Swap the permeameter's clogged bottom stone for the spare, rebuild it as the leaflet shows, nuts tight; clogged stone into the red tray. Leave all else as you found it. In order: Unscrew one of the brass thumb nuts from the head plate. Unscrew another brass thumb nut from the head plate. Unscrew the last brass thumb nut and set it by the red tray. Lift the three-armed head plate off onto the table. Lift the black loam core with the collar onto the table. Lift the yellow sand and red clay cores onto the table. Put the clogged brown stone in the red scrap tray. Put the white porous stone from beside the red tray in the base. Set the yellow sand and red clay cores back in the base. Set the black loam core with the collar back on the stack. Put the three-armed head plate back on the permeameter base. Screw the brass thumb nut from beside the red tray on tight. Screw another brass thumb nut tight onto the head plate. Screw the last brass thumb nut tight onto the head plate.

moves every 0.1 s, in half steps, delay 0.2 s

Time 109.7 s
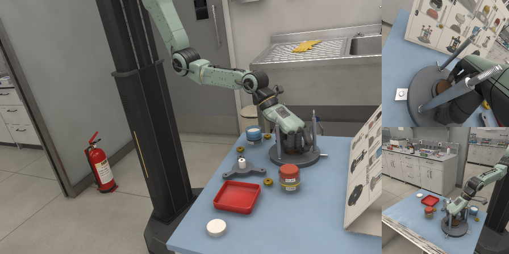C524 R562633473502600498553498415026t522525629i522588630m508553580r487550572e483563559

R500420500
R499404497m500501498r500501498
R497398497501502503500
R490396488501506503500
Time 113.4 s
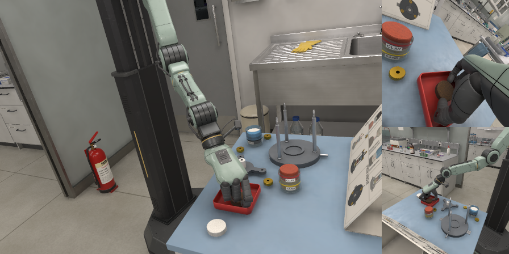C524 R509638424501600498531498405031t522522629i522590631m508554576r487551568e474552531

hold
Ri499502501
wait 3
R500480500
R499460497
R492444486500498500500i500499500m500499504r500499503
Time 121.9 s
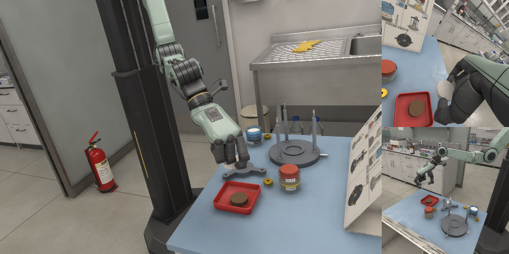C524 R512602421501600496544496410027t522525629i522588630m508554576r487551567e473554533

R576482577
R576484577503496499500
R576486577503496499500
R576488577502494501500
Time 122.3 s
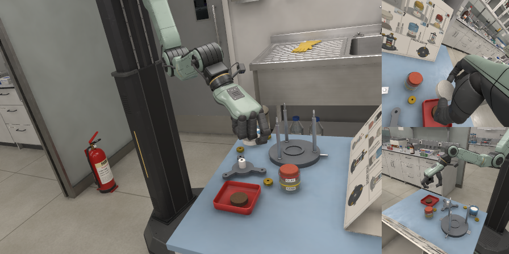C524 R528597438501600497547496412027t522525629i522588630m508554576r487551567e477558544

R575492579502494501500
R574494576
R572496576503496499500
R568500570
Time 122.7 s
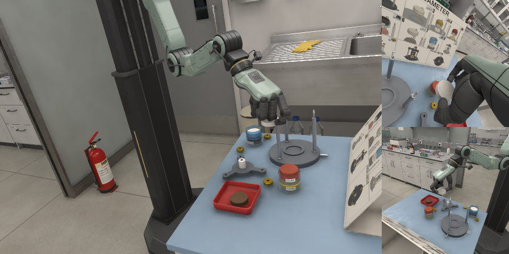C524 R545595455501600497550497413027t522525629i522588630m508554576r487551567e481561552

R561506561502496501500
R547512547500496500500
R532518533
R518518520
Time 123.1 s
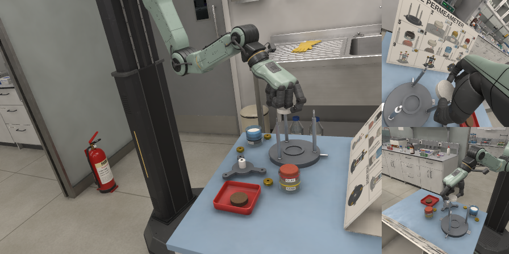C524 R559595470501600498552498415027t522525629i522588630m508554576r487551567e484562557

hold
hold
hold
hold
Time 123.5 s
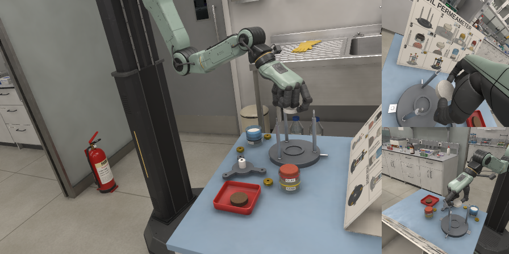C524 R562598473501600498553497415027t522525629i522588630m508554576r487551567e484562559

R500518500
R500538500
R499558502
R499570502500498500500
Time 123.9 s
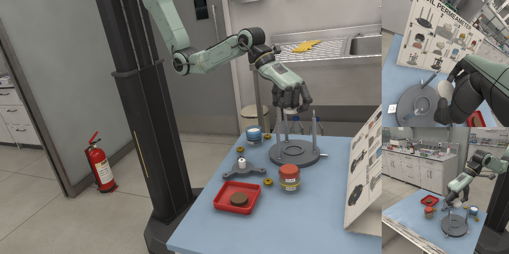C524 R562601473501600498553497415027t522525629i522588630m508554576r487551567e484562559

R499580502
R498582499501500498500
R498574499
R500562500
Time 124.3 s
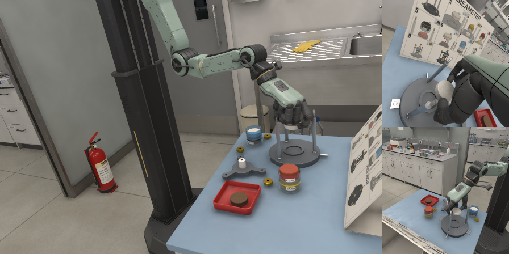C524 R562619473501600499553498415027t522525629i522588630m508554576r487551567e483563560

R500548500
R499536502
R499526502
R500518500
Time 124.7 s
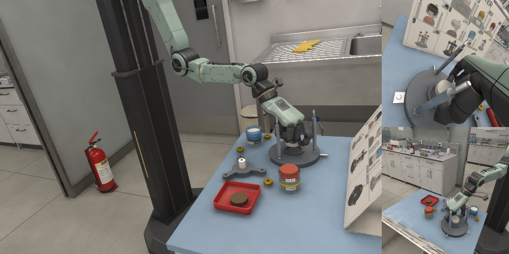C524 R562630473501600499553498415027t522525629i522588630m508554576r487551567e483563560

R500512500
R500510500
R499508502
R500502500
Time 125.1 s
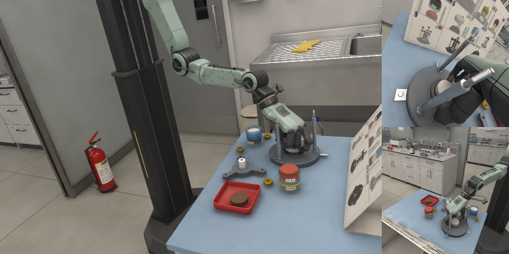C524 R562634473502600498553498415027t522525629i522588630m508554576r487551567e483563559

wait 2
Rt500504499i500496499
Rt500501500i500499500
Rt500499500i500501500
hold
Rt500498500i500501500
Rt500498500
Rt498497503i499503503
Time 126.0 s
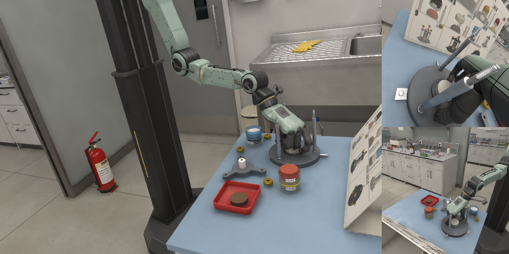C524 R562634473502600498553498415029t522524629i522589630m508554576r487551567e483563559

Rt498497503
R500492500t498497504i499503504
R499478502
R500450500t500499501i500500501m500499502r500499502
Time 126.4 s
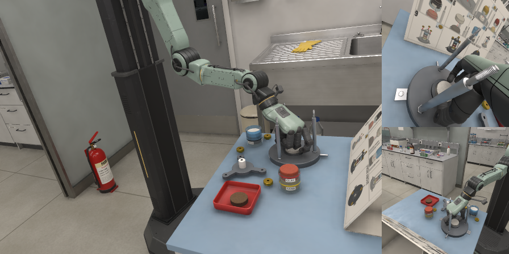C524 R562633473502600498553498415032t520522631i521591633m508554576r487551567e483563559

R501422498t501501499i500499499m500499506r500498506
R501404498i500499498m500500507r500497508
R500396500m500500507r500498508
R500394500m500500507r500499506
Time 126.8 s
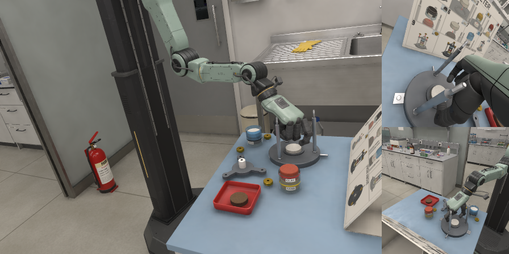C524 R562621473502600498553497415033t521520632i521592634m508553580r487550571e482563561

R503398499m500499506r500500504
R503408499r500500503
R501422498m500499502
R500448500
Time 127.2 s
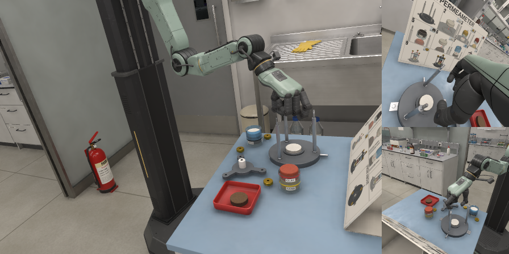C524 R562596473502600498553497415032t521521632i521592633m508553589r487548579e484562559

R500476500
hold
hold
hold
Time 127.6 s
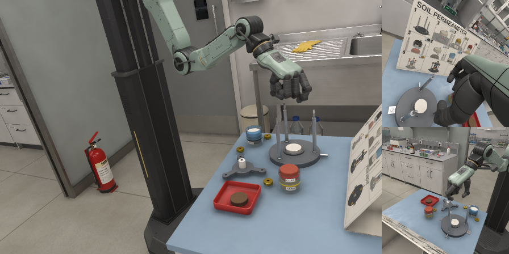C524 R562590473502600498553497415032t521521632i521592633m508552589r487548580e485561557

Rt501500501i500501502m500500501
Rt501494508i501508511m499501514
Rt503482515i502521516m498515539
Rt500472515i507528514m499551556
Rt500473508i507520507m501568545
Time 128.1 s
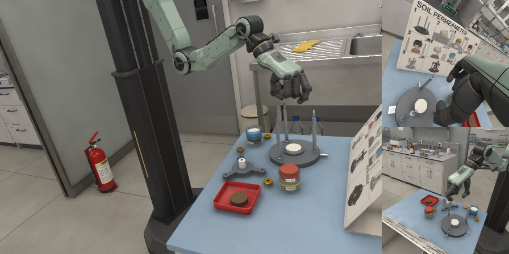C524 R562590473502600498553498415053t523510643i522607647m507557616r487548580e485561557

Rt498484501i507508501m502556521
Rt497493499i504504499m502531503
hold
hold
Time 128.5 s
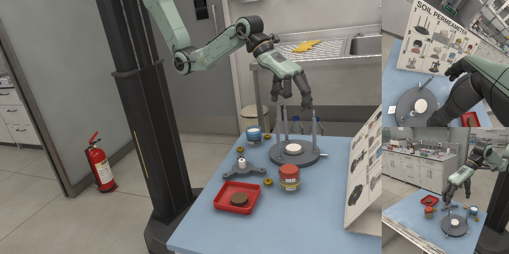C524 R562590473502600498553498415114t521489648i530622650m508621650r487548580e486561557

hold
hold
R494496481500502500500t500503501i500495501m500497500
R487494461499504502500t500506501i500491501m500493500
R480494439500508500500t500509501i500489500m500490500
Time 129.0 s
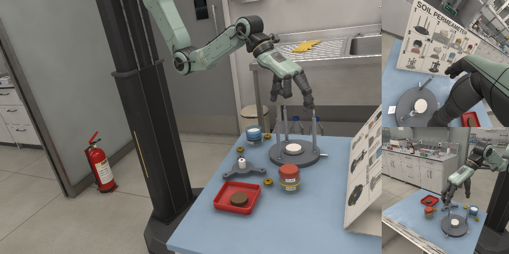C524 R561589472502600498553498415115t519488648i531624650m508625650r487548580e486561556

R475498425500510500500t500511501i500489500m500489500
R470504414500510500500t500511500i500490500m500489500
R469512410500512500500t500511500i500490500m500489500
R469526412500512500500t500510500i500490500m500489500
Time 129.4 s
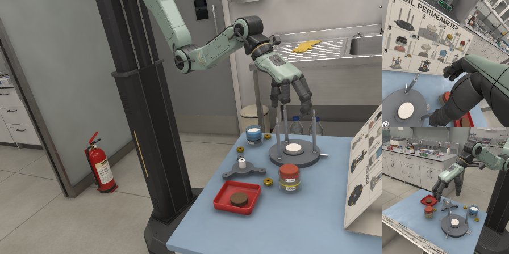C524 R556589456501600499547498412092t519500649i531610650m508612650r487548580e488557547

R471538417499512502500t500509500i500496500m500495500
R475556429499512502500t500503500i500496500m500495500
R480568444500512500500t500502500
R486572463498510499500t500499500i500499500m500499500
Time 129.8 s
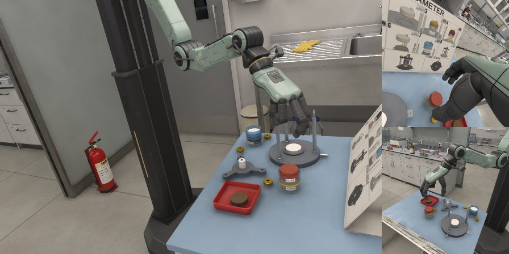C524 R550598438500600500539500408072t519511649i530601650m508603650r487548580e489552537

R491566478497508501500t500504500i500498500m500498500r500500499
R497558490497506501500t500501500i501500500m500499500r500501500
R501546496498506499500i500499500m500498500r500501500
R502526501t500500499i500501500m500500499r500500501
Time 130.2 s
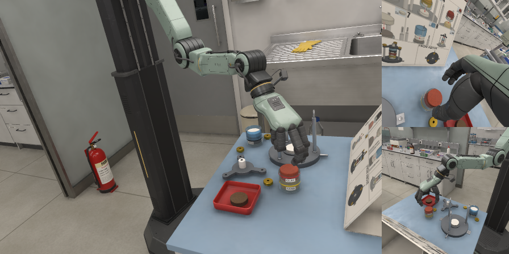C524 R547612432499600501533501406068t519512649i531599650m508600650r487548579e490549533

R499508502m500500499
Rm500501500
hold
R502502501
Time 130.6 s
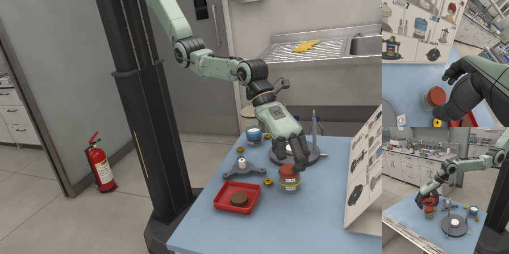C524 R547615432500600500532500405068t520513648i531600650m508600649r487549580e490549533

R502516501
R502532501
R500546500
R500552500
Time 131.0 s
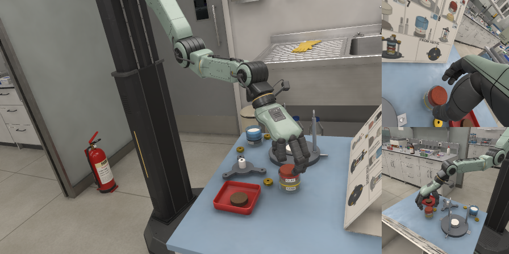C524 R548619432500600500532500405069t520512648i531600650m508600650r487549580e490549532

R499550502
R499542502
R499532502
R500522500
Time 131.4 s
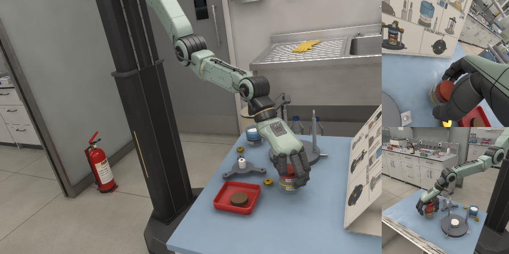C524 R547630432499600500532500405069t520512648i531600650m508600650r487549580e492547530

R500512500
hold
hold
Rt500503501i500499500m500498500
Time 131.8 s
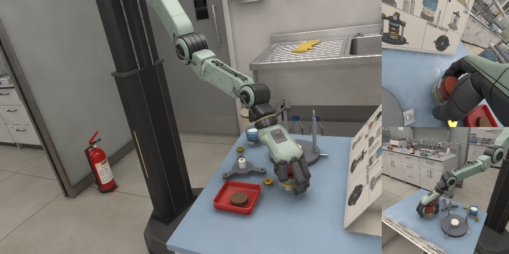C524 R547633432500600500532500405069t520512648i531600650m508600650r487548580e493546529

Rt500506501i500495500m500495500
Ri500492500
Rt500504500i500495500m500495500
Rt500503500i500495500m500495500
Rt500503500i500497500m500495500
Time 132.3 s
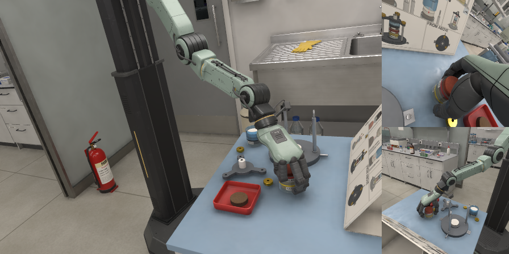C524 R547633432500600500532500405058t520518649i531594650m508596650r487548580e493546529

Rt500500499i500499500m500499500
Rt501519497i499491499m500492498r500500498
Rt503537490i498482496m500483495r500500496
Rt504543487i498479495m499480493
Rt503535491i498482496m500483495r500500496
Rt502530493i499483497m500484496r500500497
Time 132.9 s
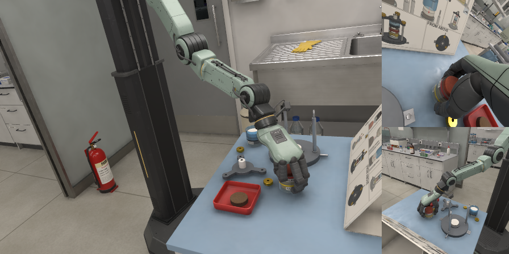C524 R547633432500600500532500405050t520522648i531591650m508592649r487549577e493546529

Rt501523495i499487498m500488497r500500497
R500496500t501516497i499491498m500491498r500500497
R500482500t500510499i499494499m500494499r500501497
R500462500498498499500t500508499i499495499m500495499r500501497
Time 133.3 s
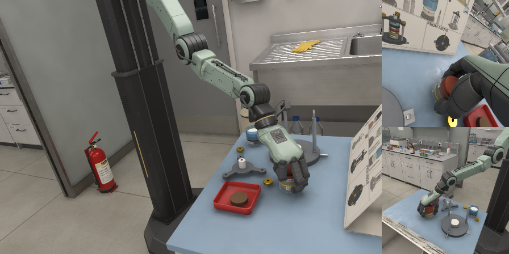C524 R547633432500600500532500405050t520522648i531590650m508592650r487549574e493546529

R501436503498496499500t500506500i499496500m500496500r500501497
R504418508500494500500m500497500
R507406515500490500500t501510499i500495500m500496499r500501498
R511402528502490501500r500502498
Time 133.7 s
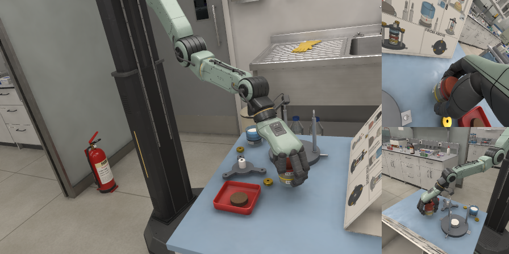C524 R548620433500600499534499406052t519519649i531590650m508591650r487550570e490550534

R516404542502490501500t501509499i500496499
R520410554502488501500t501507499
R525426571502488501500i499497499m500497499r500500501
R531440584502490501500t501508499i499496499m500496499
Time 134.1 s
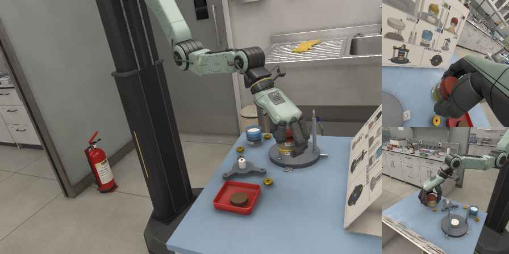C524 R551600442500600499542499409052t520520649i531590650m508591650r487552568e488554540

R534460592502490501500t501511498i499495499m500495499
R536476594502490501500t501515498i499493499m500493499
R532494586502490501500t501516497i499492499m500493498r500500499
R527506572502492501500m500492498
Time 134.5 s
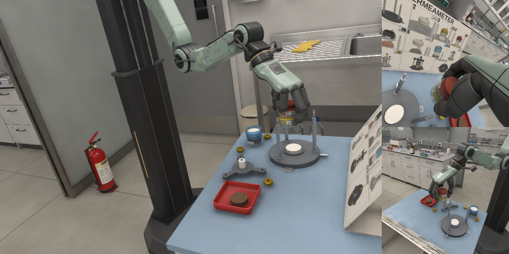C524 R557591458500600498548498412052t520520649i531590650m508591650r487552569e487559550

R519516552504494501500t501515498m500493498
R513522535503494499500
R506516517t500514498i499493499
Rt500513498
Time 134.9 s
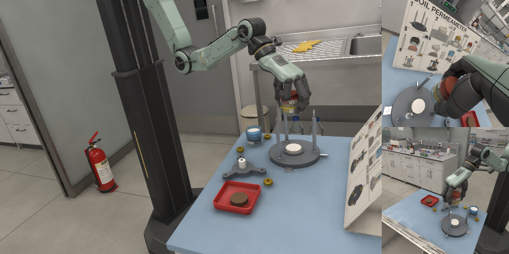C524 R562594473500600499553499415051t520520649i531590650m508591650r487551568e486561557

Rt500512499m500494499
R500498500i499494500
R500500500m500495499
R500518500t501511499
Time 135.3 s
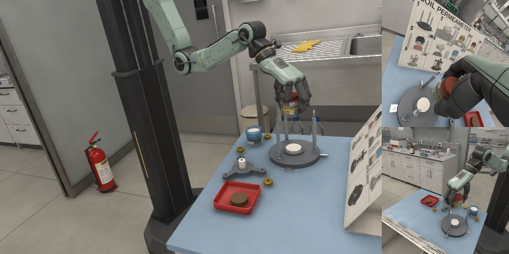C524 R563595474500600499553499415051t520520649i531590650m508591650r487551568e486561557

R500540500t501509499i499496499m500496499
R499566502t500507499m500497499
R500582500500500500500t500505499i500497499r500500501
R499584502r500499502
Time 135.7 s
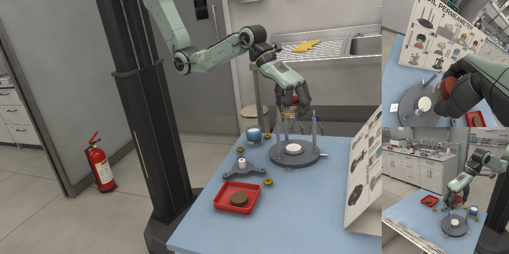C524 R563603474500600500553500415052t520520649i531591650m508591650r487551568e485562558

R500576500t501509499i500496500
R499562502t501513498i499494499m500495498
R497546501t501518497i499492499m500493498r500500499
R497532501t501516498r500501499
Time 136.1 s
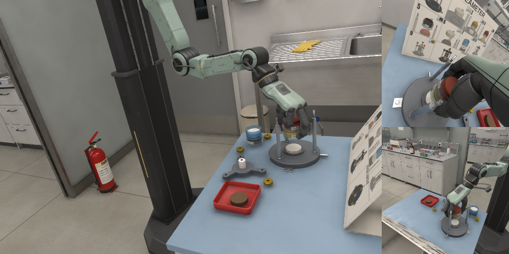C524 R563619474500600500554500416052t520520649i531590650m508591650r487551570e484563559

R500520500t501515498r500501498
R500516500t501513498i499493499
R500514500t501512498i499494499m501494499
R500508500m501495499
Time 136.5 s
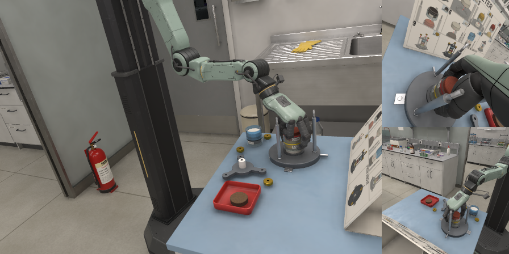C524 R563626474500600500553500415051t520520649i531590650m508591649r487551568e484563559

Rt501511499
Rt501512499m500494499
Rt501513499i499493499
R500502500t501511499i499495499m500495499
Rt500504500i500498500m500498500
R500502500500498500500t500499500i500501500m500501500
hold
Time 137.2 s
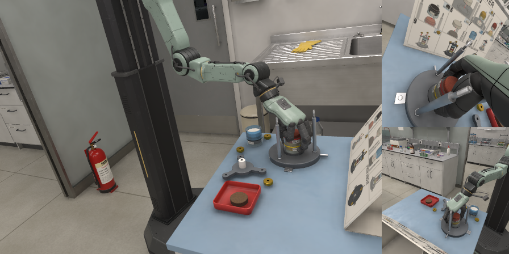C524 R563627474500600500553500415052t520520649i531590650m508591650r487551568e484562559

R500502500500502500500t500499500i500501500m500501500
R499502502500502500500t500499500i500501500m500501500
R499498502500498500500t500498500i500503500m500503500
R500480500t500494500i500508500m500507500r500499503
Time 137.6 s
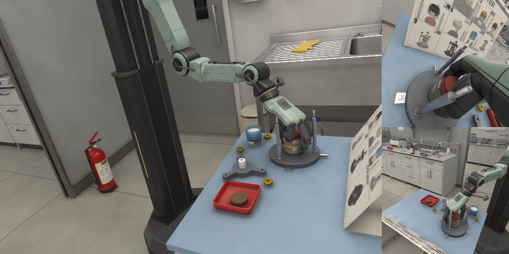C524 R563627474500600500553500415055t520518649i531592650m508593650r487551568e484562559

R500458500m500507500r500499506
R500434500m500504500r500499506
R500418500r500499507
R496414505500504500500r500499506
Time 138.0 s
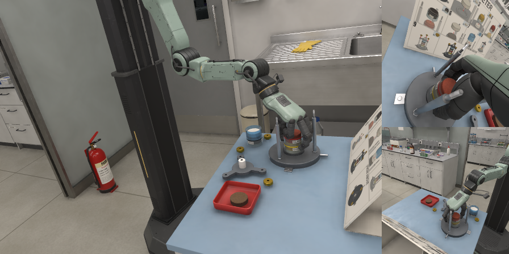C524 R563619474500600500554500416068t520513649i531600650m508600650r487550573e483563560

R490420511502510501500r500498505
R478454526502520501500r500499503
R466490541499530502500
R458512551499536502500
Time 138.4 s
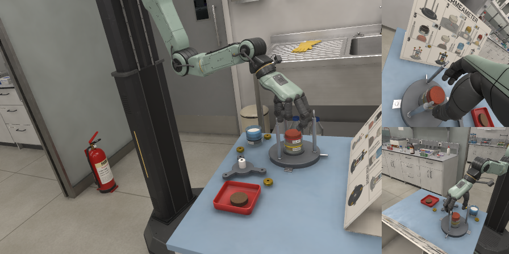C524 R561604475501600500549499413069t520512649i531600650m508600650r487549579e482563562

R457518552502536501500
R458522551502536501500
R459524549501536503500
R459524547499536502500
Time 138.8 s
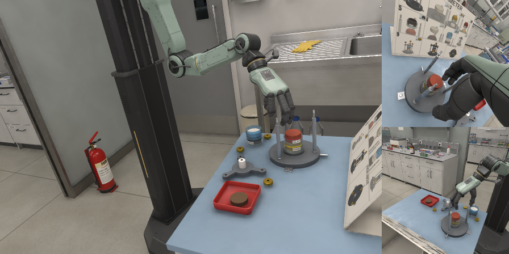C524 R552606486501600500525500403069t520512649i531600650m508600650r487549579e475567571

R461526548500534500500
R460526549502534501500
R461526548502534501500
R464524540501532503500
